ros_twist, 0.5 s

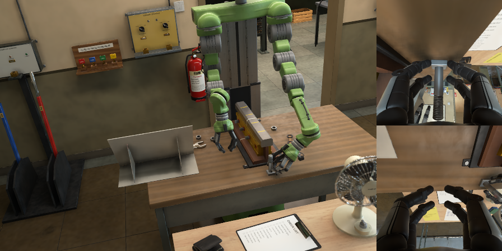R 530 -259 153, 26 0 -97, 2 100 0, 20, tips 18 -18 146, 18 18 147, -18 18 146, -18 -18 146. L 598 -44 29, -2 -73 -68, 100 -2 0, 31, tips 18 23 147, 18 -24 147, -18 -23 147, -18 24 147. Base. Camera 1933 -592 1099, -87 10 -48, 18 98 -12

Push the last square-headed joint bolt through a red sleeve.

right_twist: {linear: {x: 0.000, y: 0.000, z: 0.000}, angular: {x: 0.00, y: 0.00, z: 0.00}}
right_gripper: {position: 0.020}
right_thumb: {thumb_x: 0.000, thumb_y: 0.000, thumb_z: 0.000}
right_index: {index_x: 0.000, index_y: 0.000, index_z: 0.000}
right_middle: {middle_x: 0.000, middle_y: 0.000, middle_z: 0.000}
right_ring: {ring_x: 0.000, ring_y: 0.000, ring_z: 0.000}
left_twist: {linear: {x: 0.000, y: 0.000, z: 0.000}, angular: {x: 0.00, y: 0.00, z: 0.00}}
left_gripper: {position: 0.005}
left_thumb: {thumb_x: 0.000, thumb_y: -0.025, thumb_z: -0.009}
left_index: {index_x: 0.000, index_y: 0.034, index_z: -0.012}
left_middle: {middle_x: 0.000, middle_y: 0.032, middle_z: -0.012}
left_ring: {ring_x: 0.000, ring_y: -0.031, ring_z: -0.012}
cmd_vel: {linear: {x: 0.000, y: 0.000}, angular: {z: 0.000}}
